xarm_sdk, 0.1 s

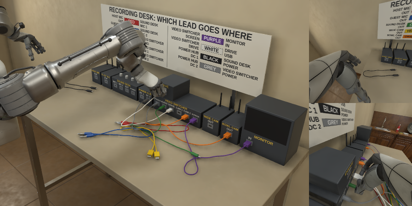R 751 -198 974, 41 -1 -91, -1 -100 0, 4, tips 17 37 122, 18 65 123, 7 49 68, -12 47 60. L 501 438 1093, 27 -33 -91, -77 -64 0, 104, tips 9 10 133, 25 -112 135, 6 -113 135, -11 -113 131. Base. Camera -237 -1087 1609, 65 61 -45, 68 -73 0
right.set_servo_cartesian([751.1, -198.4, 974.2, 179.9, -24.5, -0.6])
right.set_gripper_position(30)
right.move_thumb(17.5, 37.0, 121.7)
right.move_index(18.5, 65.1, 123.4)
right.move_middle(6.7, 48.6, 67.8)
right.move_ring(-11.6, 47.1, 60.3)
left.set_servo_cartesian([500.9, 438.2, 1093.2, -179.9, -25.1, -50.4])
left.set_gripper_position(850)
left.move_thumb(8.8, 9.9, 133.1)
left.move_index(24.9, -112.5, 134.8)
left.move_middle(6.5, -112.6, 135.3)
left.move_ring(-11.4, -113.2, 131.3)
base.move(0.0, 0.0, 0.0)

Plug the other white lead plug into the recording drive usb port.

right.set_servo_cartesian([759.0, -196.9, 974.9, 179.9, -23.8, 0.2])
right.set_gripper_position(0)
right.move_thumb(22.5, 45.0, 118.7)
right.move_index(19.6, 57.3, 119.9)
right.move_middle(6.8, 48.6, 67.9)
right.move_ring(-11.6, 47.1, 60.4)
